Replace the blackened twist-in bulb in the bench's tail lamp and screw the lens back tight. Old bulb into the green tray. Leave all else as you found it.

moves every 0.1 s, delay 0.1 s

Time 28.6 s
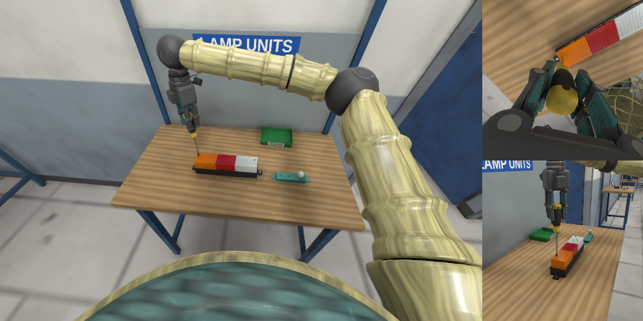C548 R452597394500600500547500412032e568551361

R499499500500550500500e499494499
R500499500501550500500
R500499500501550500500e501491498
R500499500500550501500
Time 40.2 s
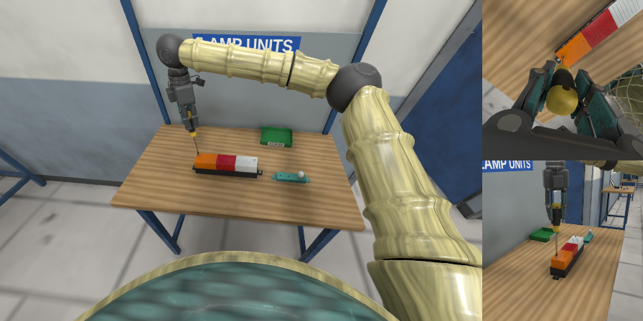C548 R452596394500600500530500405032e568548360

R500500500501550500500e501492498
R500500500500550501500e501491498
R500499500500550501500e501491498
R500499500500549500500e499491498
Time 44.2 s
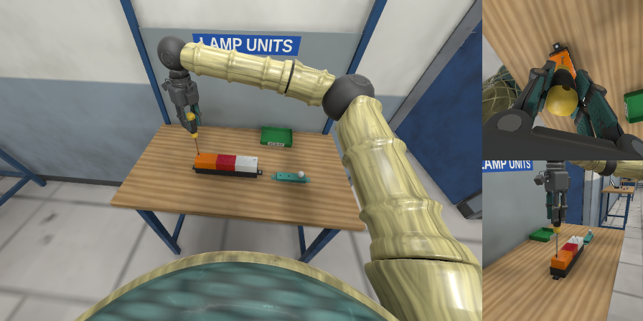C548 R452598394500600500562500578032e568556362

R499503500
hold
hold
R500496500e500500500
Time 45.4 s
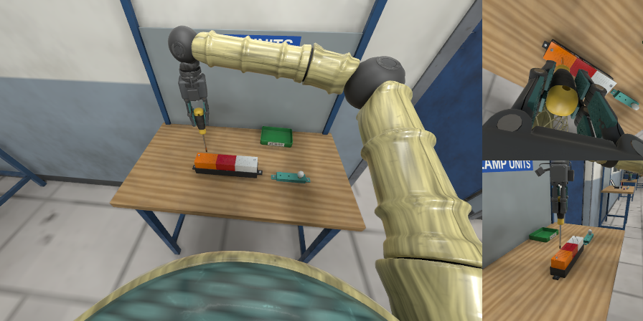C548 R464593393500600500600500498032e579545358

R520500498500548501500e519491494
R520500497500548500500e520491493
R520500498500548500500e518490493
R520499499500548500500e519489492
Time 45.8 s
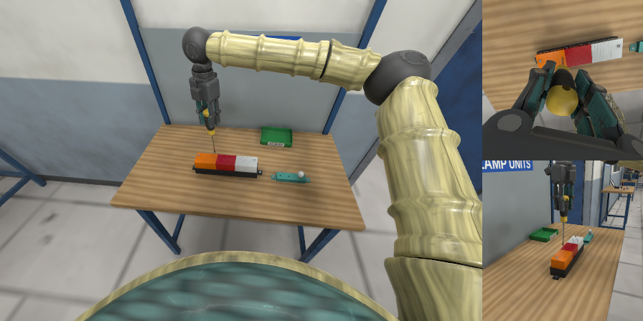C548 R473593392499600500573501431032e588540355

R520500498499548500500e518489492
R520500498499549500500e518488491
R520500498500548500500e517488491
R520499498500548500500e518488490
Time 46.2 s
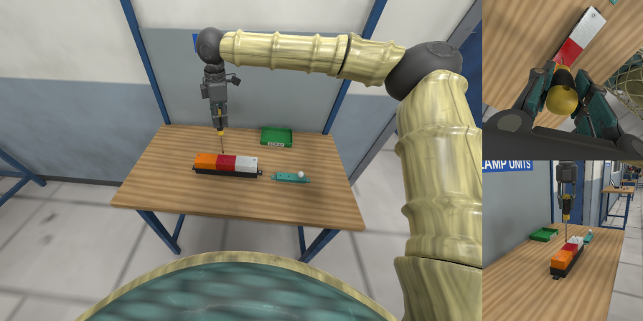C548 R482593392500600500508500400032e596536351

R520499497500548500500e517486489
R520500498500548500500e516487489
R520500498500548500500e516488489
R520499498500548500500e515487489
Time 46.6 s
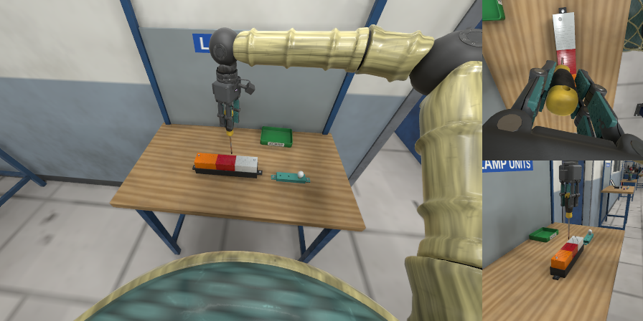C548 R491593391499600500439500421032e604530346

R520500498500548500500e514486488
R520499498500549500500e514486488
R519500497500548500500e513486488
R520499498500548500500e513485487
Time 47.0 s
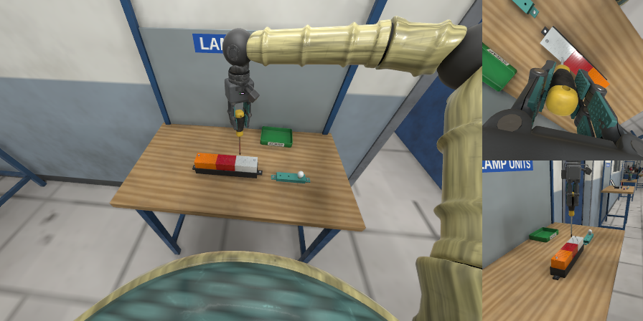C548 R500593390500600501401500483032e610524341

R520500498500548500500e512486486
R520500498500548500500e511486486
R520499498500548500500e511485486
R519499498500546500500e510485487
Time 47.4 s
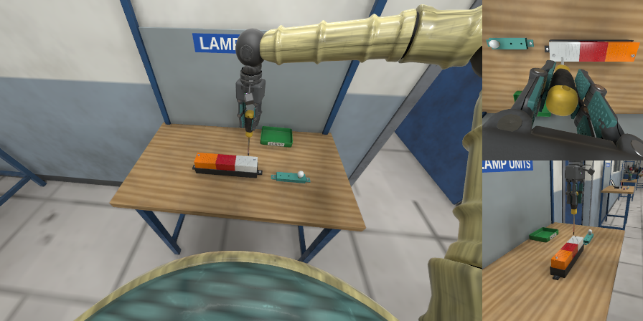C548 R509593389500600500416500554032e615517335

R517500498500542500500e509487487
R512500499500529500500e506491491
R504499500500513500500
hold
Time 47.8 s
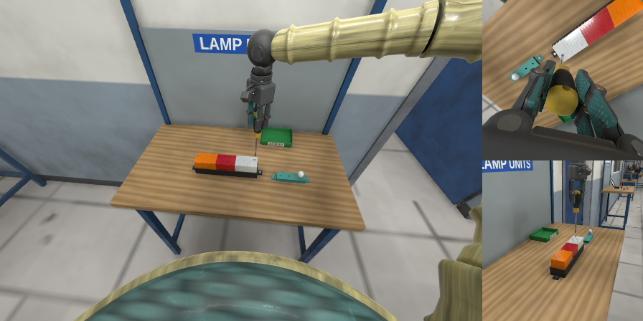C548 R514593389500600500447500585032e618513331

R499500500
hold
Re503508503
Re508521507
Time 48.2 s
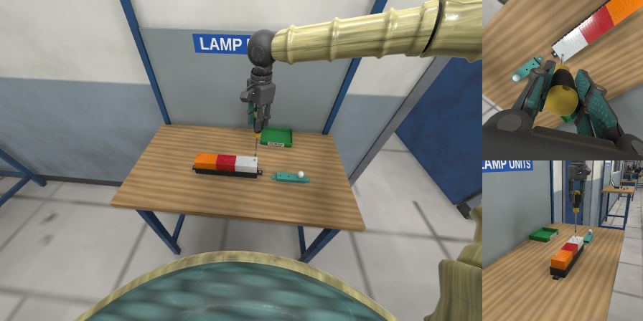C548 R514593389500600500447500585032e618515332

R499500500e509528509
Re509530509
Re508530509
Re507530509
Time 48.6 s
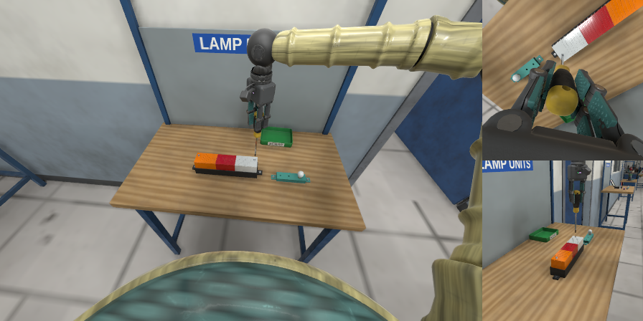C548 R514593389500600500447500585032e622527336

Re505530509
Re504531509
Re502531509
Re502531508
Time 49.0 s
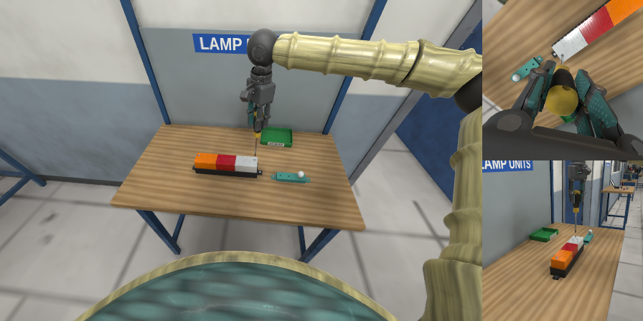C548 R514593389500600500447500585032e624541340

Re500530508
Re499531508
Re497532508
Re497532507
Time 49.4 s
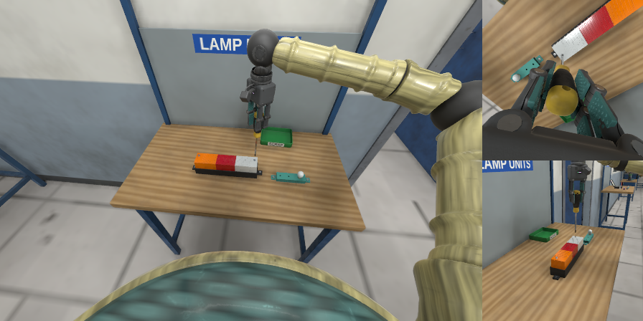C548 R514593389500600500447500585032e624555343

Re497531506
Re496525505
hold
hold
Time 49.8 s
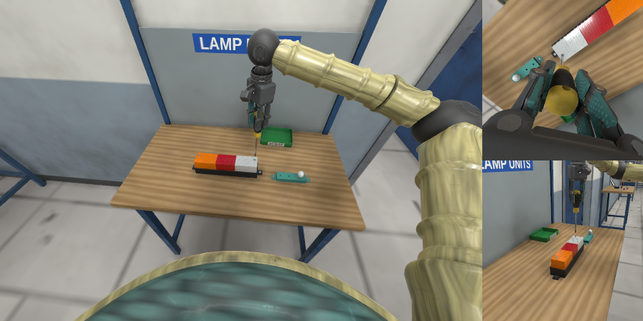C548 R514593389500600500447500585032e623564345

hold
hold
hold
R499506499500499500500
R499511498500498500500e501497499
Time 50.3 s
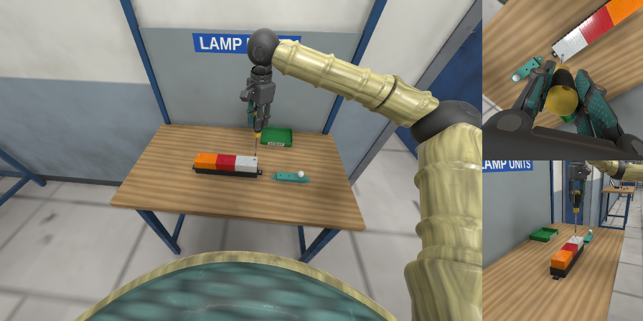C548 R514593389500600500447500585032e623564345

R499511499500500500500e502492498
R500508500e502492498
R500508499500501500500e502493498
R500507500500497500500e503488497
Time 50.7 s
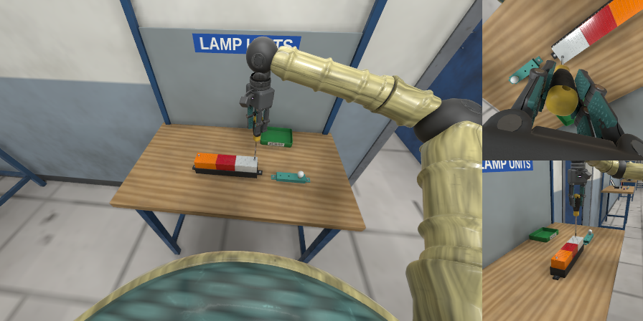C548 R514598389500600500447500584032e624561344

R500505500500480500500e503489497
R499505500500461500500e501497499
R499505501499452499500e499504501
R499505501499449499500e498507502
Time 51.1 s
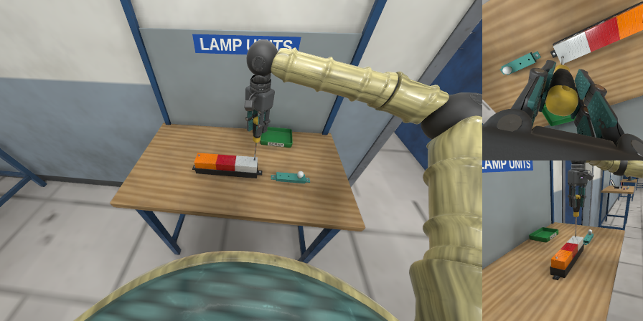C548 R514599389500600500418500558032e624559344

R499505500500448500500e500509501
R500505499500449500500e500510501
R500504499500449500500e500510501
R499504500499448500500e500508501
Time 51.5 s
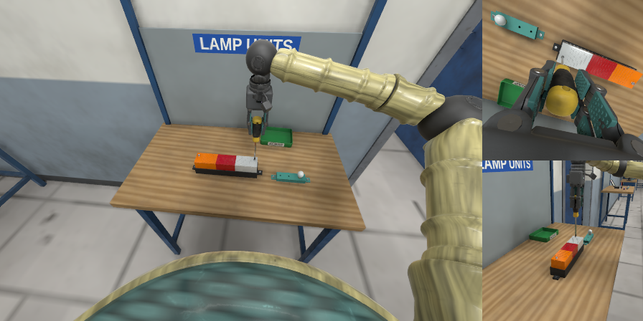C548 R513599389500600501401500484032e624562344

R499504500499449499500e500507501
R499504499499449499500e500508501
R500504499500449500500e499508501
R500504499499448500500e501507500
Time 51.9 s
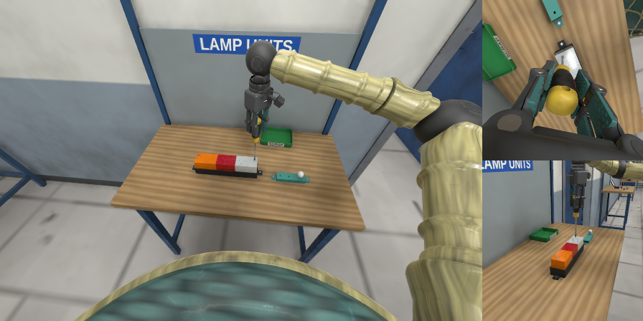C548 R513599388500600501441500419032e624564344

R500504500499448500500e499508501
R500504500499449499500e499506501
R500504499500449500500e500505500
R500504499500448500500e501508500
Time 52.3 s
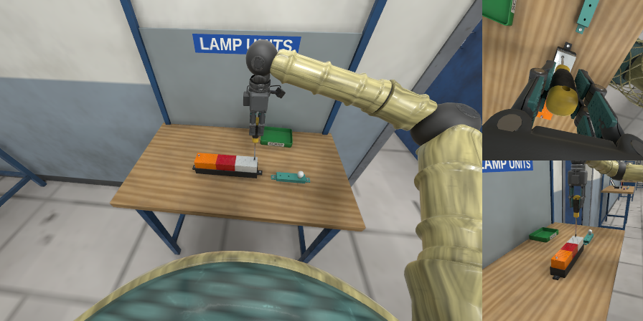C548 R513599388500600500505500400032e623565345

R500503500500448500500e499508501
R500503500499449500500e501506500
R500503500500449500500e500505500
R500503500500449500500e500505500
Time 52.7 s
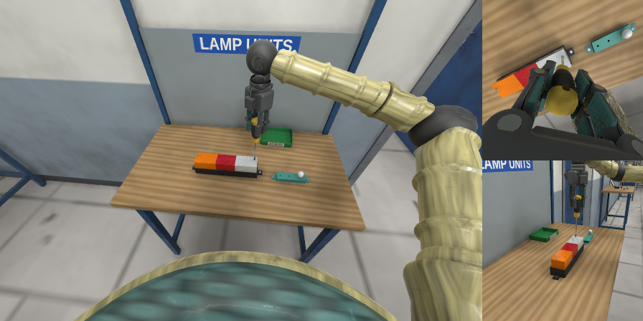C548 R514599388500600500580500440032e623568345

R500503500500448500500e501508500
R500503500500448500500e501507500
R500503500500449500500e500504500
R500503500500450500500e502490498
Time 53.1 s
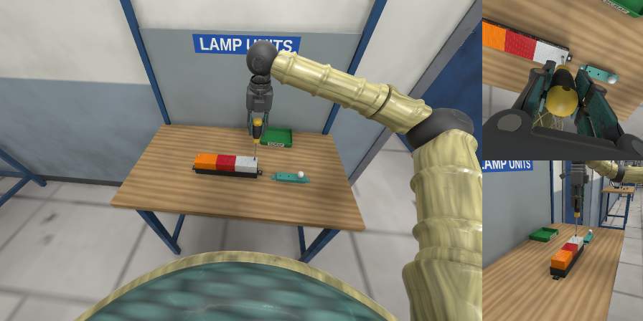C548 R514599388500600500599500513032e623569345

R500503501499450500500
R500503501499462500500
R499503500500482500500
hold
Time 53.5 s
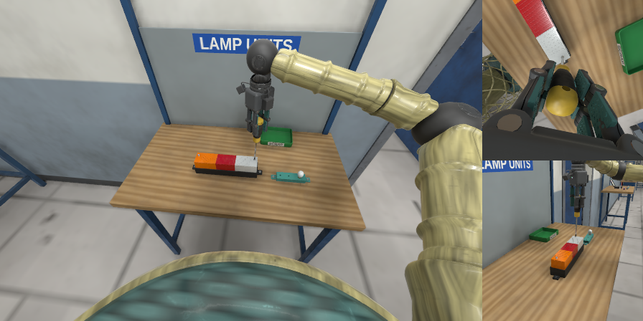C548 R514598388500600500573500568032e624564345

hold
R500498500500499501500
R500494500500501500500e501485498
R500494500500517500500e503476496
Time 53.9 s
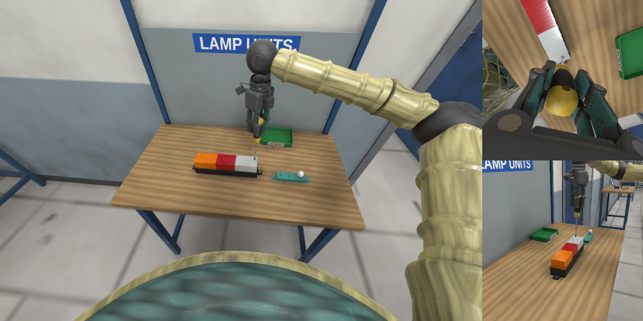C548 R514598388500600500571500570032e624562344

R499496499500535500500e502483497
R499499499500544501500e501491498
R500500500500547501500e502495498
R500499500500549500500e500493499
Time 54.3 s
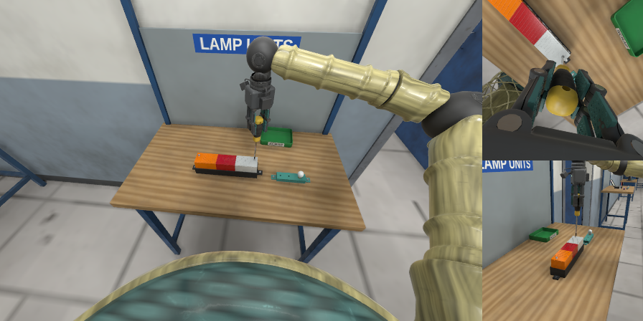C548 R514597388500600500597500524032e625557343

R499499499500550500500e500493499
R498499499501550500500e499491499
R499500500501549500500e499492499
R499499500500549500500e499492499
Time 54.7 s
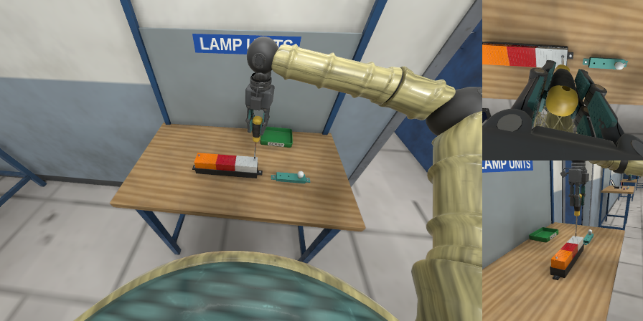C548 R514597388500600500587500451032e625553342

R499499500500549500500e499492499
R499499500500549500500e501492498
R499500500500550501500e500491498
R500500500500550500500e500491498
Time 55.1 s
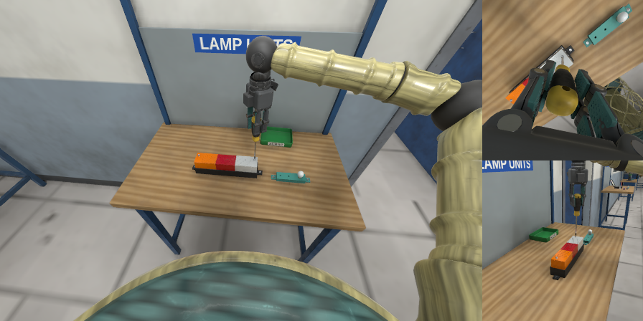C548 R513597388500600500530500405032e625549342

R500500500500549500500e500491498
R499499501501549500500e500491498
R499499501500550500500
R500500500500550500500e500491498
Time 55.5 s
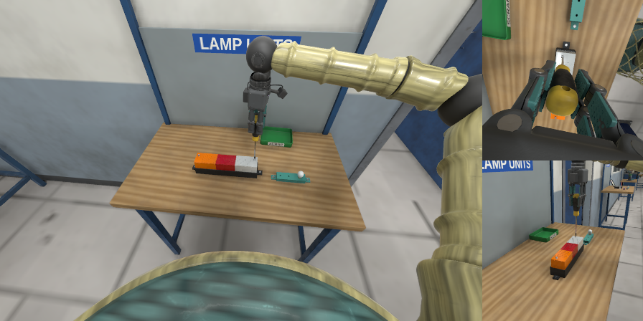C548 R513597388500600500456500410032e624545341

R500499500500549500500
R501500500500549500500e501491497
R500499501501549500500e500493498
R500499501501550500500
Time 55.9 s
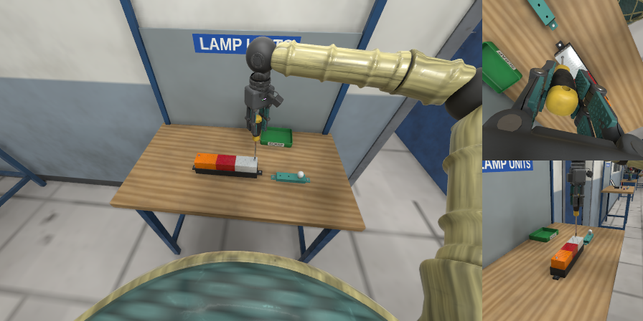C548 R514597389500600500406500465032e624541340

R500499500500550501500e499488497
R500499499500550501500e500491497
R501500500500550500500e499489497
R501499500500549500500e498488497
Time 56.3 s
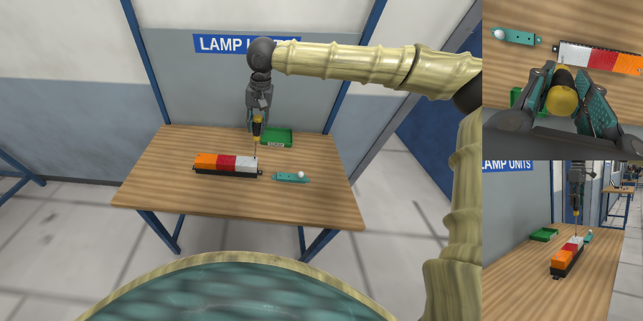C548 R514597389500600500408500540032e624536338

R500499499500548500500e499488496
R499502499500519500500
R499508500500478500500e501509503
R500508501500455500500e503516504
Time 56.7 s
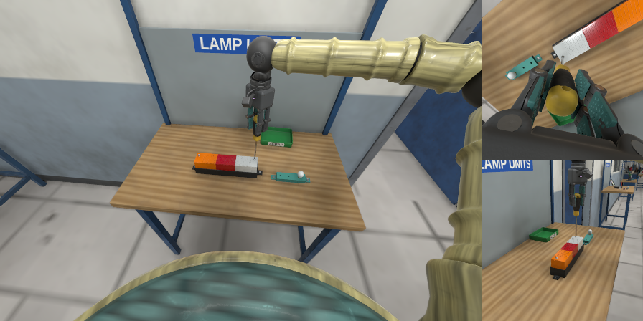C548 R514598389500600500432500573032e624535338

R500505500500450500500e502516504
R499503499500450500500e502514503
R499503500500449500500e501513503
R499503500499448500500e501513503
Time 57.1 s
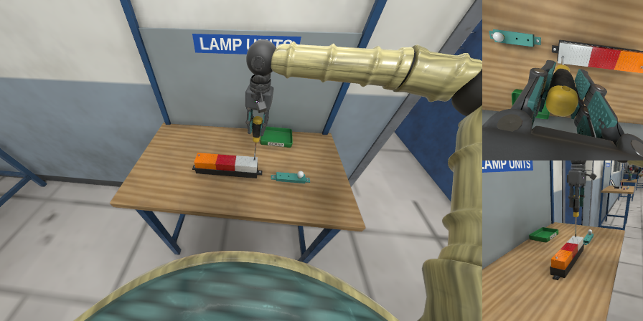C548 R514599389500600501400500507032e624540340

R499503500499449500500e501512503
R499503499500449500500e501512503
R499503499500449500500e501513503
R500503499500449500500e501511502
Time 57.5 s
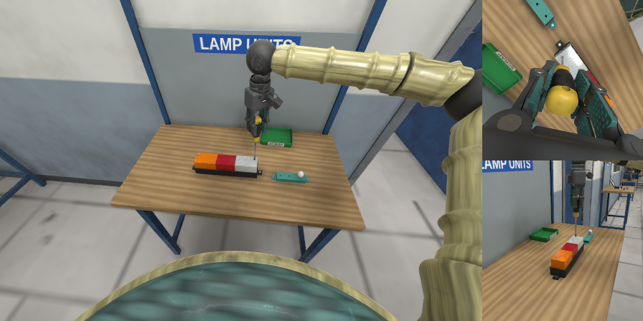C548 R513599389500600500424500435032e625545341

R500503499500449500500e501511502
R500503499500449500500e501512502
R500503500499448500500e501512502
R500503500499448500500e501512502
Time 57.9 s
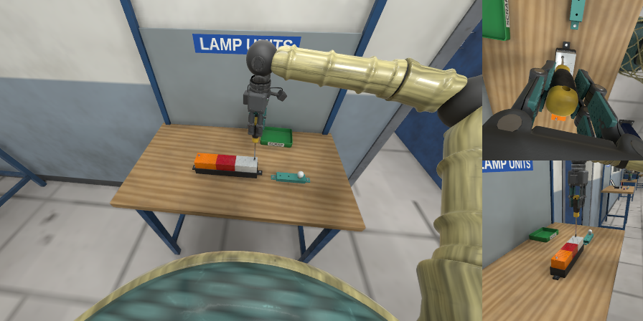C548 R513599388500600500492500400032e625549341

R500503499500449500500e500510502
R500503499500449500500e500510502
R500503499500449500500e500511502
R500503500499449500500e500511502
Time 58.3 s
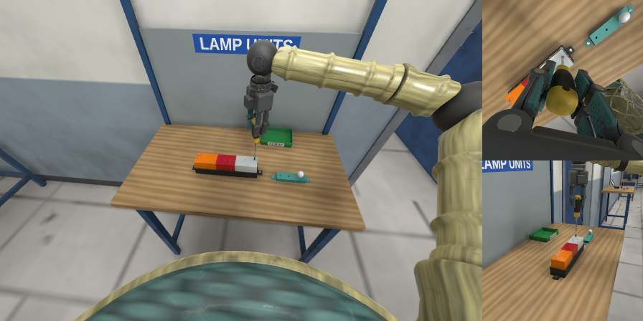C548 R514599388500600500564500423032e625553342

R500503500499448500500
R500503500500448500500e500507501
R500503500500449500500e499510502
R500503500500449500500e499511502
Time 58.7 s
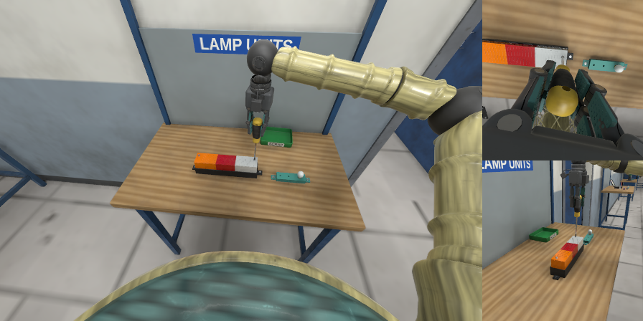C548 R514599388500600500600500490032e625556343

R500503500500449500500e499511502
R500503500500449500500
R500503501499458500500e500506501
R500503501499479500500
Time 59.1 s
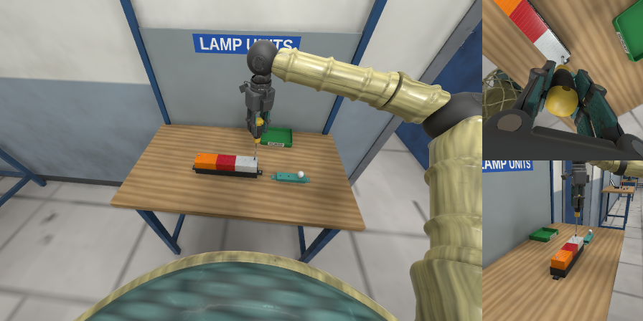C548 R514599388500600500579500561032e625559343

hold
R500503500500499500500
hold
hold
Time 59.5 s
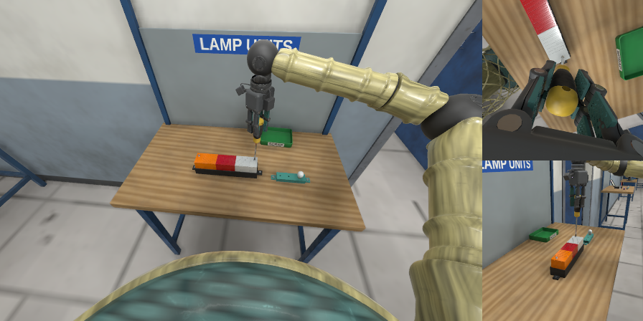C548 R514599388500600500571500570032e625559343

R499499500
R499495500500502500500
R499494499500520500500e499496500
R500496499500539500500e500494499
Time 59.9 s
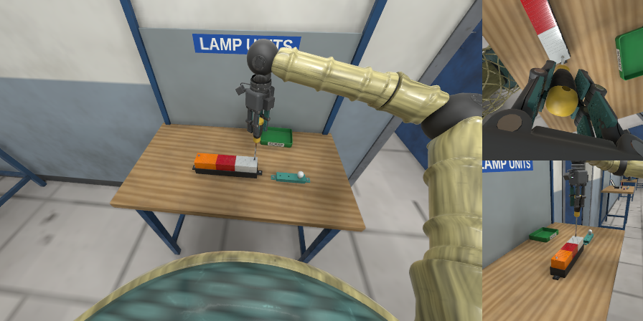C548 R514598388500600500572500569032e625558343

R500499499500548500500e500494499
R499500500500549500500
R498500499500549500500e500493499
R498499499501550500500e500495499
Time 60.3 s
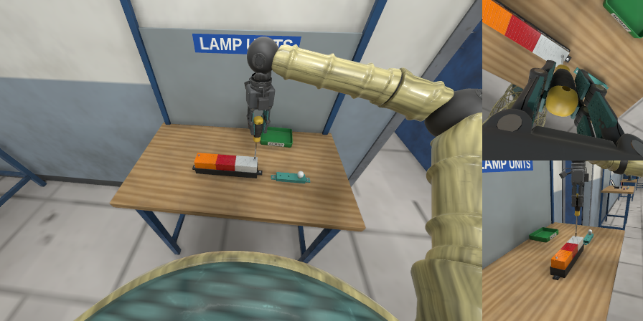C548 R514597388500600499600500501032e625554342

R499500500501550500500
R500499500500549500500e501492498
R499499500500549501500
R499500500500550501500e499493499
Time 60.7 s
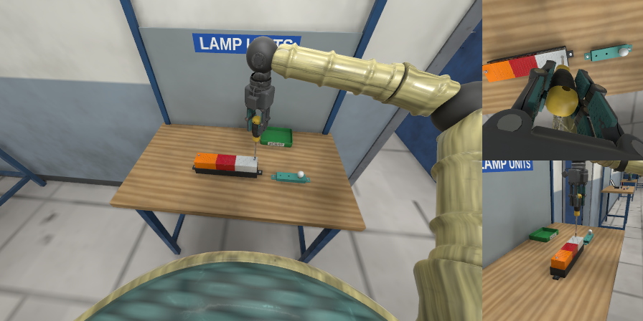C548 R514597388500600500579500439032e625552342

R499499500500550500500e500494499
R499500501500549500500
R499500501500549500500e500490498
R500499500500550500500e500492498
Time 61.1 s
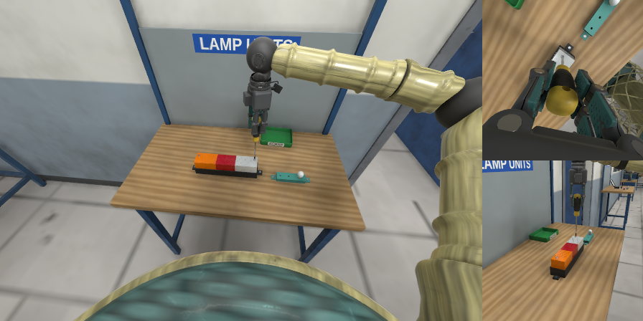C548 R513597388500600500506500400032e625547341

R500499500500550500500e500492498
R500499501500550500500e499490498
R499499500500550500500e499490498
R500500500500549500500
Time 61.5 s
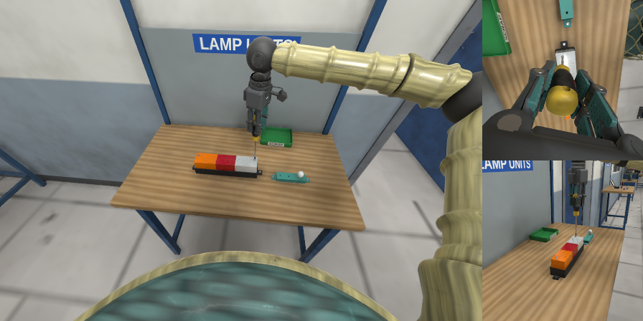C548 R513597389500600500435500424032e624543340

R500499500501549500500e499488497
R500499500501550500500e500490497
R500500500500550500500e500490497
R501499500500550501500e499489497
